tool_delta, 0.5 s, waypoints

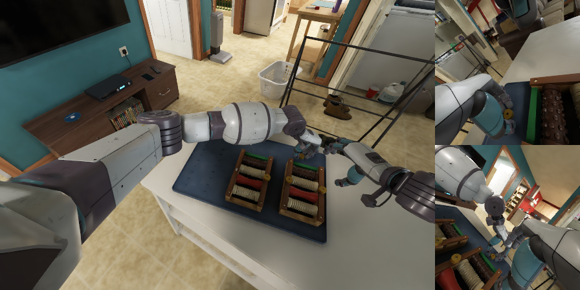R 390 516 351, -3 93 36, -7 -36 93, 84, tips 21 6 153, 33 110 155, 9 110 155. L 377 668 514, 1 100 1, -96 1 -29, 27, tips 22 -34 153, 34 -81 155, 9 -82 154. Camera 1473, 0 76 65, 100 0 0

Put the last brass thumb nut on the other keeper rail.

R500500500500500500499t500501500i500500500m500500500 L500500500500500500476t500489498i499506499m500506499
